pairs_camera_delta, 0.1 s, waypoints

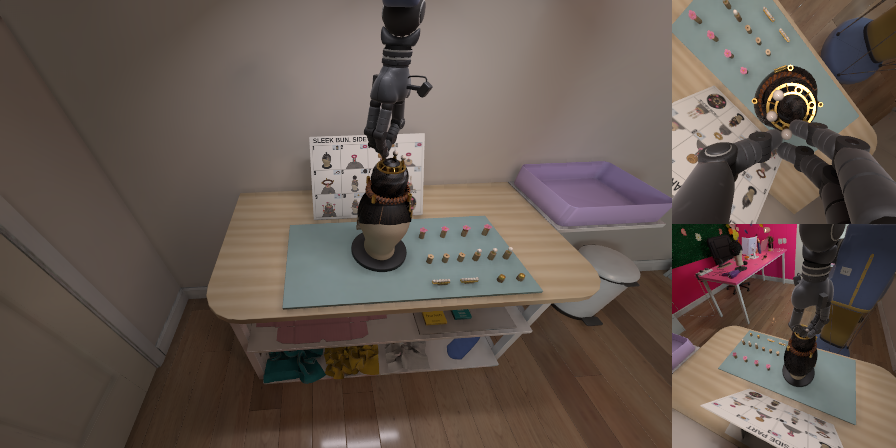R 120 -196 666, -2 77 63, -66 46 -59, 0, tips 0 -13 176, 15 16 179, -15 2 174. Base. Camera 657, 0 -75 -66

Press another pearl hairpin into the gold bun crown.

position x=+0 y=+0 z=+0 grip=+8 thumb thumb_x=+0 thumb_y=-3 thumb_z=-1 index index_x=+0 index_y=+3 index_z=-1 middle middle_x=+0 middle_y=+5 middle_z=+0 | base forward=+0 left=+0 turn_left=+0.0
